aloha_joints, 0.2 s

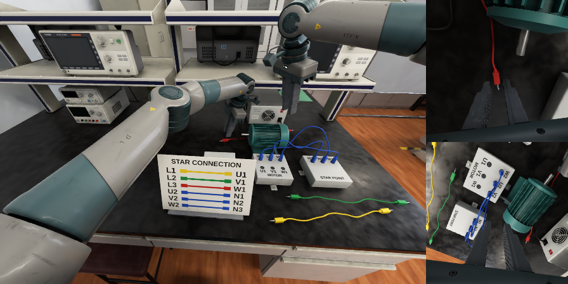R joints 116 26 -100 85 -80 102 -58, 667 -196 280, 10 -24 -97, 91 41 -1, 23. L joints 94 -6 -104 37 -88 88 -25, 790 13 65, 8 19 -98, -92 -36 -14, 23. Torso joints 612. Base. Camera 141 9 547, 76 9 -65, 12 -99 0
[1.636, -0.097, -1.810, 0.654, -1.533, 1.539, -0.438, 0.18, 2.028, 0.459, -1.749, 1.490, -1.394, 1.781, -1.017, 0.18, 0.612, 0.000, 0.000, 0.000]

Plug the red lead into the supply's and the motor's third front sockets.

[1.604, -0.110, -1.818, 0.616, -1.543, 1.516, -0.452, 0.18, 2.027, 0.459, -1.749, 1.489, -1.394, 1.781, -1.018, 0.18, 0.612, 0.000, 0.000, 0.000]
